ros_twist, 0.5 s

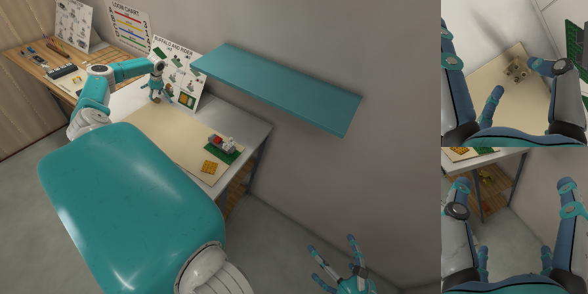R 302 -428 229, 57 65 -50, 50 -76 -42, 126, tips 0 -73 123, 72 0 123, 0 72 123, -72 0 123. L 469 641 50, -6 17 -98, 94 35 1, 49, tips 0 31 123, 93 0 111, 0 -31 123, -96 0 109. Base. Camera -31 -290 827, 49 41 -76, 70 -71 7

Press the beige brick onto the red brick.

right_twist: {linear: {x: 0.000, y: 0.000, z: 0.000}, angular: {x: 0.00, y: 0.00, z: 0.00}}
right_gripper: {position: 0.126}
right_thumb: {thumb_x: 0.000, thumb_y: 0.000, thumb_z: 0.000}
right_index: {index_x: 0.000, index_y: 0.000, index_z: 0.000}
right_middle: {middle_x: 0.000, middle_y: 0.000, middle_z: 0.000}
right_ring: {ring_x: 0.000, ring_y: 0.000, ring_z: 0.000}
left_twist: {linear: {x: 0.001, y: -0.002, z: -0.033}, angular: {x: -0.02, y: 0.00, z: 0.00}}
left_gripper: {position: 0.033}
left_thumb: {thumb_x: 0.000, thumb_y: -0.009, thumb_z: 0.000}
left_index: {index_x: 0.000, index_y: 0.000, index_z: 0.000}
left_middle: {middle_x: 0.000, middle_y: 0.011, middle_z: 0.000}
left_ring: {ring_x: 0.000, ring_y: 0.000, ring_z: 0.000}
cmd_vel: {linear: {x: 0.000, y: 0.000}, angular: {z: 0.000}}
